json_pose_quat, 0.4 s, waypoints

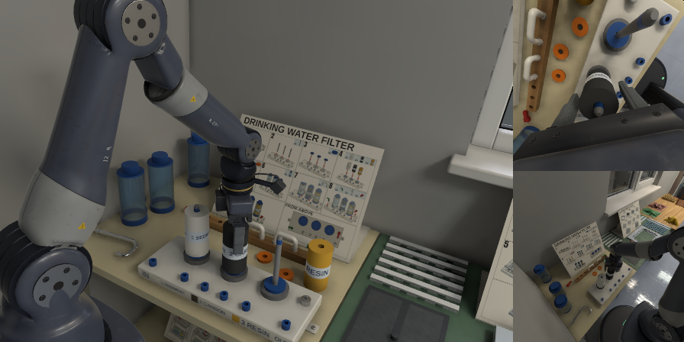R 441 -95 131, 0 0 -100, -76 -65 0, 74. Base. Camera -217 -490 686, 79 42 -45, 50 -87 6
{"arm": {"position": [0.441, -0.095, 0.131], "rotation": [0.001, 0.908, -0.420, -0.001], "gripper": 0.074}, "base": [0.000, 0.000, 0.000]}

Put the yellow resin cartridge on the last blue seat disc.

{"arm": {"position": [0.441, -0.096, 0.149], "rotation": [0.001, 0.906, -0.423, -0.006]}, "base": [0.000, 0.000, 0.001]}
